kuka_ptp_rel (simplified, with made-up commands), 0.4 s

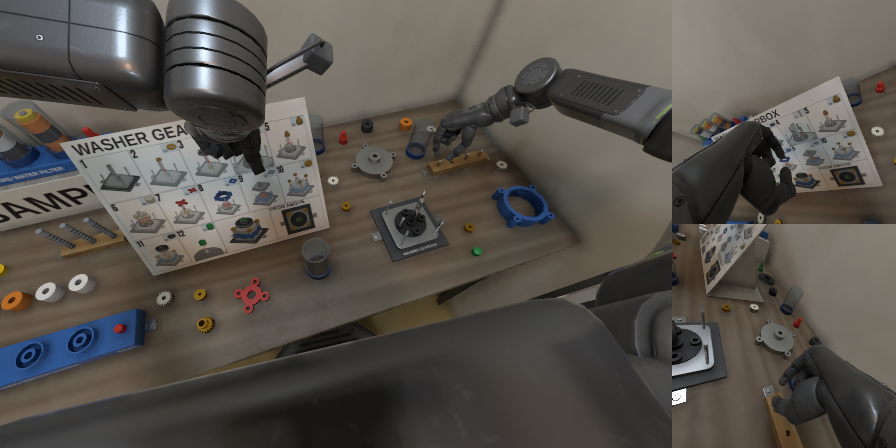R joints 91 67 -107 75 133 -56 -57, 485 -393 87, -13 11 -99, 64 77 0, 8, tips 15 30 124, 15 63 126, 6 44 74, -10 40 66, -21 39 59. L joints 118 22 -98 124 81 -99 123, 379 58 263, 0 -1 -100, -91 -42 0, 6, tips 17 -32 106, 18 -62 108, 6 -44 75, -10 -40 66, -22 -39 59. Torso joints 313. Base. Head -12 59. Camera 71 -16 567, 48 -11 -87, -21 -98 0

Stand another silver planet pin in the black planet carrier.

R: PTP_REL {A1 -2.24, A2 -0.63, A3 0.04, A4 -2.39, A5 0.12, A6 4.36, A7 4.22}
R: GRIP(8.3)
L: GRIP(5.6)
